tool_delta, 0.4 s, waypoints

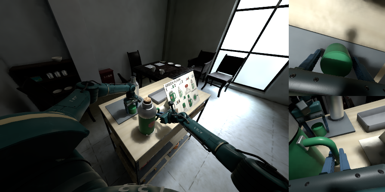R 94 500 488, -56 49 67, 77 1 63, 13. L -100 549 587, 0 100 0, -74 0 -68, 84. Base. Head 33 35. Camera 1447, 0 58 82, 100 0 0

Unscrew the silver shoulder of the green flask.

R500500500500500500487 L519498408500500518503 B500500500
